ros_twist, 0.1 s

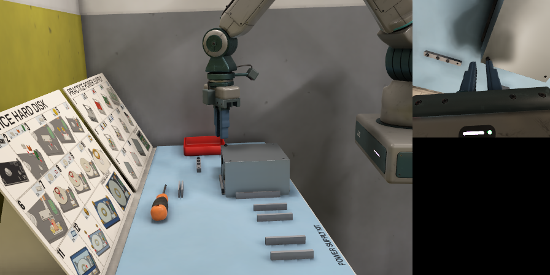R 538 79 130, 1 0 -100, -56 83 0, 15. Base. Camera 422 1097 369, 15 -96 -24, -99 -14 -3

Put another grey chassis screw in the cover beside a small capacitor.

twist: {linear: {x: 0.042, y: -0.033, z: -0.021}, angular: {x: 0.00, y: 0.00, z: 1.99}}
gripper: {position: 0.015}
cmd_vel: {linear: {x: 0.000, y: 0.000}, angular: {z: 0.00}}
